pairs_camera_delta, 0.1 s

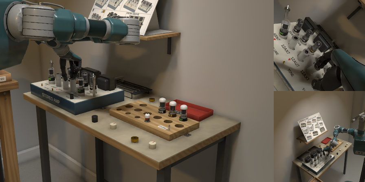R -305 -66 1577, -1 95 30, 44 -27 86, 39, tips 15 20 124, 24 75 126, 7 75 126, -10 40 65, -21 39 59. Base. Camera 1361, 1 -95 -31

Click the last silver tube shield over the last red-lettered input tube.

position x=+0 y=-16 z=-5 rotation rx=+0.0 ry=+0.0 rz=+0.1 grip=-1 thumb thumb_x=+0 thumb_y=+0 thumb_z=+0 index index_x=+0 index_y=-2 index_z=-1 middle middle_x=+0 middle_y=-1 middle_z=-1 ring ring_x=+0 ring_y=+0 ring_z=+0 little little_x=+1 little_y=-1 little_z=-1 | base forward=+0 left=+0 turn_left=+0.0
